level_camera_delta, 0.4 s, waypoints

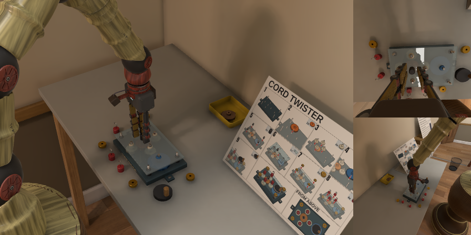R -115 967 1093, 0 100 1, 54 1 -84, 30. Base. Camera 1034, -1 64 77, 100 1 0

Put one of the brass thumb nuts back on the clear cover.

R498474493500500500506 B500500500
